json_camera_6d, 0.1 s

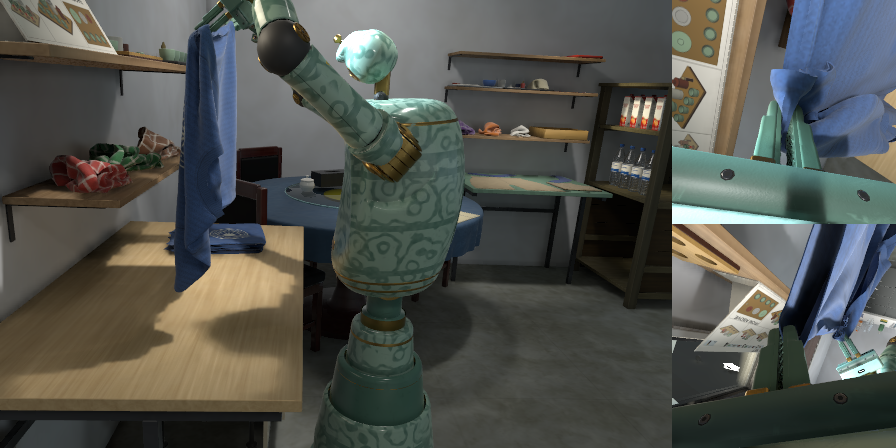R -303 -562 1459, -51 57 -64, 79 61 -8, 2. L -289 -421 1109, -79 56 26, 61 73 30, 7. Base. Camera 1397, 5 -96 -26
{"right": {"position": [-0.303, -0.562, 1.459], "rotation": [-0.349, 0.548, 0.761, 0.787, 0.612, -0.080], "gripper": 0.002}, "left": {"position": [-0.289, -0.421, 1.109], "rotation": [0.022, -0.391, 0.920, 0.611, 0.734, 0.297], "gripper": 0.007}, "base": [0.000, 0.000, 0.000]}

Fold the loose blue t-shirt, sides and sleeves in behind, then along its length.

{"right": {"position": [-0.303, -0.566, 1.459], "rotation": [-0.339, 0.548, 0.765, 0.793, 0.603, -0.080], "gripper": 0.000}, "left": {"position": [-0.289, -0.421, 1.109], "rotation": [0.021, -0.393, 0.919, 0.612, 0.732, 0.299], "gripper": 0.006}, "base": [0.000, 0.000, 0.000]}
